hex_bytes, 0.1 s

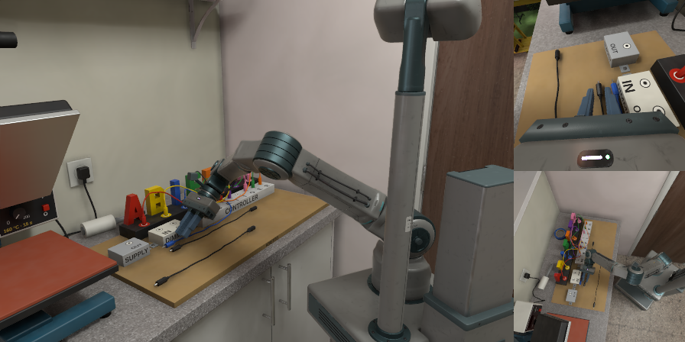R -229 503 1072, -53 65 -55, -72 0 70, 20. Base. Camera 568, -1 29 96, 100 2 0

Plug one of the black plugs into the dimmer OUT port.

7EB8018798368027CFD1B800800800
